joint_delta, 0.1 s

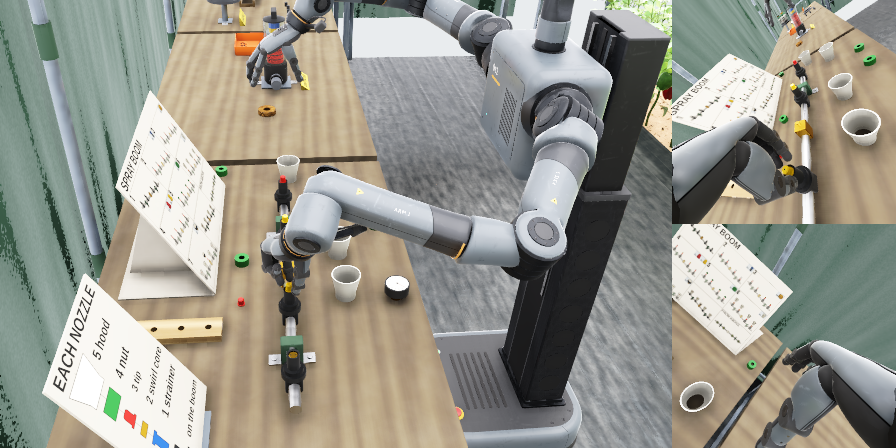R joints 64 85 -50 92 -96 65 -161, 615 -290 1087, 0 -2 -100, 99 10 0, 96, tips 17 -13 122, 29 106 123, 6 107 125, -18 107 121. L joints 35 64 -17 85 97 -80 -47, 604 362 967, 0 0 -100, -46 89 0, 20, tips 17 -29 124, 25 -65 125, 6 -65 125, -13 -40 66. Torso joints 642. Base. Camera 622 1250 1716, -9 -81 -57, -100 9 2

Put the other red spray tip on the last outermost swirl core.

Rt500500500 L504502502501502496503504t500503500i500497500m500497500r500500500 B500500500
